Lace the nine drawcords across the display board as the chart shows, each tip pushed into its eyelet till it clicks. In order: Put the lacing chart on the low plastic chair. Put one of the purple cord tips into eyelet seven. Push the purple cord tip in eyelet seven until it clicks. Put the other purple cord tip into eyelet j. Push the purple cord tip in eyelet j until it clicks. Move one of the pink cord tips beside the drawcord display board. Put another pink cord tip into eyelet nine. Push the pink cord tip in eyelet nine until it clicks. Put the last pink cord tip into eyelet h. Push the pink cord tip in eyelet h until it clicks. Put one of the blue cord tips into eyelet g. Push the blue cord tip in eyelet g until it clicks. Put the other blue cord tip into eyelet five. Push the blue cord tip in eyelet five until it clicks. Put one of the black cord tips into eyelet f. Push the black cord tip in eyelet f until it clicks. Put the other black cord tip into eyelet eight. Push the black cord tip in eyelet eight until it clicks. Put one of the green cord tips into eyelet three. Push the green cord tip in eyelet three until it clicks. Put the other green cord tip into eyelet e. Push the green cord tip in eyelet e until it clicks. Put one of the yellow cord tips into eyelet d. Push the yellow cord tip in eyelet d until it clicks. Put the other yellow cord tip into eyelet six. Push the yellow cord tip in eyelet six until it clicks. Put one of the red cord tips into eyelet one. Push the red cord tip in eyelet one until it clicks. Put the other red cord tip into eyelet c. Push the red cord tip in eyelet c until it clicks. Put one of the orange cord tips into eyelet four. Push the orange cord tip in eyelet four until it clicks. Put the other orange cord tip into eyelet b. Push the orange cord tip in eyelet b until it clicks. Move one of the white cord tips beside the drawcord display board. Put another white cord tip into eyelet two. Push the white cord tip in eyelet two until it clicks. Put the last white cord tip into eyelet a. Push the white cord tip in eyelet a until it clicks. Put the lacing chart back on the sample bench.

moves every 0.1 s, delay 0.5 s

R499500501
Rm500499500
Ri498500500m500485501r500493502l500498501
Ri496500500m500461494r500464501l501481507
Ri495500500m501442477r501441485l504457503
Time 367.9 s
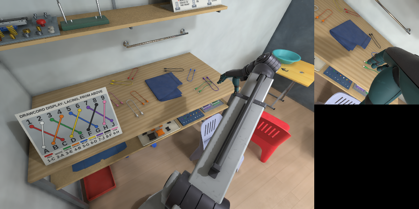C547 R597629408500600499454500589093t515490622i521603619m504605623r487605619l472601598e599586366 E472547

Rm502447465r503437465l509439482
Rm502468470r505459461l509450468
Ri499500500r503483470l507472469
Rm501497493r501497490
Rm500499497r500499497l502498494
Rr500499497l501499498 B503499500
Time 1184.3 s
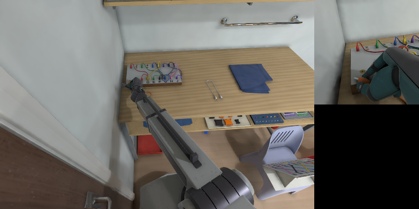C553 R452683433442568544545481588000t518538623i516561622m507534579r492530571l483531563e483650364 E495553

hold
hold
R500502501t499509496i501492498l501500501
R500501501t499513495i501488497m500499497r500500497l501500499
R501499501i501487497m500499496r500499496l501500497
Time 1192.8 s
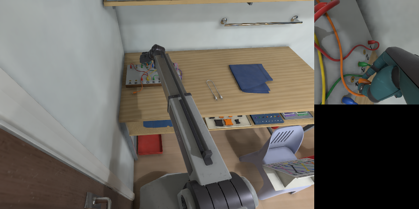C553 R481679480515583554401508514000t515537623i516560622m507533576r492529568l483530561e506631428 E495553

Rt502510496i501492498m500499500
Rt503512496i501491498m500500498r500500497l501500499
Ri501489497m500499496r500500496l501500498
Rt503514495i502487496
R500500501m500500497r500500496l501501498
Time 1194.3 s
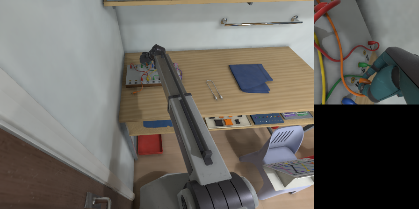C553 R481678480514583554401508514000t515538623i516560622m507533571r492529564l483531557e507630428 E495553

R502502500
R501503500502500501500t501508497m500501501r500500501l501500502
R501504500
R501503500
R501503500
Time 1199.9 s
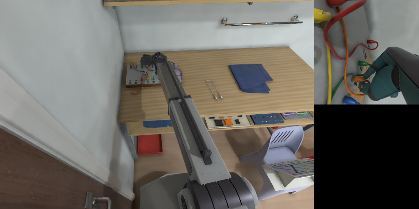C553 R481679480510572569401500514000t516542622i516563622m506537587r491531578l482532569e509637420 E495553

R502500500t502517492m501498496r500499496l501499496
Ri502486496m501498496r500499496l500499496
Rt502520491i503483495r500499496
R502501501t502521491m500498496r500499496
R502502501i503482495r500499496l500501499
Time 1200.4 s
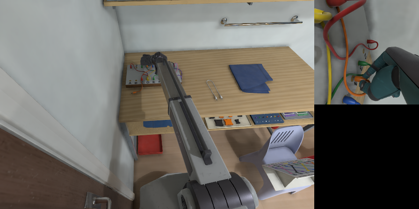C553 R481679480510572569401500514000t516543621i516562622m506537585r492530573l484531563e509637420 E495553

R501503500t502523489i503479493m500498496r500500496l500501499
R501504500t502526487i503476492l500501499
R501505501500500500500t503528485i503474490m500498496r500500497l500501499
Rr500500497
R502506501m501499496
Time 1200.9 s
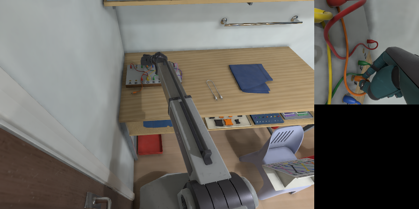C553 R482679480510572569401500514000t516544621i517562622m506537583r492528568l484530559e510637420 E495553

R502507501
R502507501
R502507501
R502508502
R502508502m500499496r500501498
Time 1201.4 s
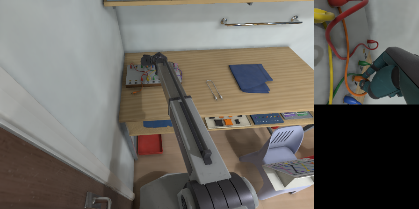C553 R482678479511571569401500516000t515545622i517562622m506537582r492528565l483531556e509636418 E495553

hold
hold
R501502501t503526486i503474491
R501500501t502517491i502480494m500499499r499500502l500500502
R501500501t500500498i500492498m500499504r499501506l500500508
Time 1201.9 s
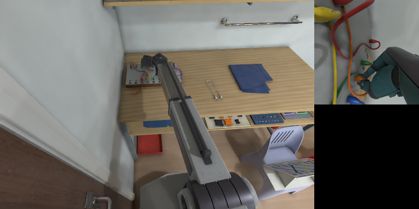C553 R482679479511571569401500516000t515545622i517562622m506537580r492529564l483531556e509637418 E495553

R501499500t499488500i499501500m500499503r499502512l500500509
R501495498t499486500i499502500l499501511
R501490495t499486500i499503500m500500502r500501507
R499483490499502501500t500494500m500500504r500501503l500501506
R496479485497505501500t500499500i500501500l500501502
R493481479494509501500m500500502l500500502
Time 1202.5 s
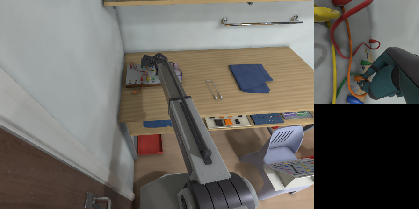C553 R482680480510572569401500514000t516542621i516562622m506536582r492530570l483531562e510638420 E495553

R491485475491512501500m500500501
R491488474490513502500
R490492475489514502500
R491494476489514503500
R491495476490514504500
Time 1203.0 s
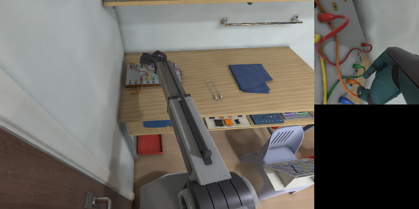C553 R480671471516576563403500524004t515531622i516564622m506536586r491531578l482532570e506629413 E495553

R492497477490515504500
R491498478490515504500
R492498478491514505500
R492498478491514506500
R493498478491514506500
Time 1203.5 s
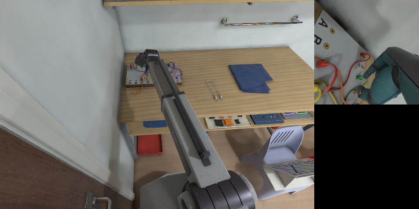C553 R475668458525587544411502547004t515531622i516564622m506536587r491531578l481532570e497621402 E495553

R493499478491514507500
R492500477492515507500
R493500478492515507500
R494501478492514508500
R494503478493514508500
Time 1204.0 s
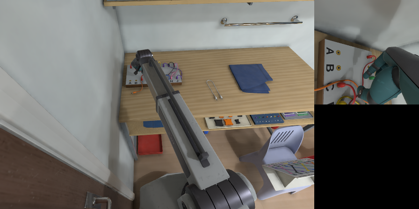C553 R471667445525595521427504569004t515531622i516564622m506536587r491531578l481532570e490617394 E495553

R494507478494514508500
R494511480495513508500
R496516484496510506500
R498520489497506504500
R499518494498503503500
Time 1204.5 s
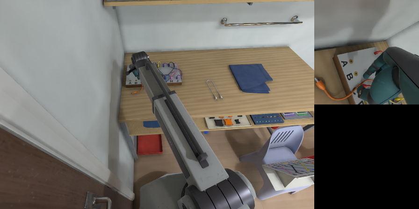C553 R466668431514599501449506586004t515531622i516564622m506536587r491531578l481532570e487616386 E495553

R500514498
R501507500
hold
hold
R501500501
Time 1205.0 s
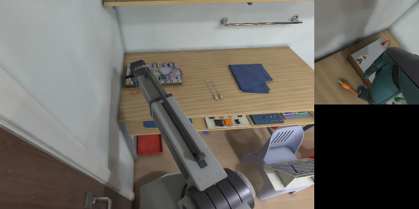C553 R463677423503600494463507593004t515531622i516564622m506536587r491531578l481532570e486623379 E495553

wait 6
R499509499
R497519498500499500500
R496523497
R497523497500499500500
R499518498
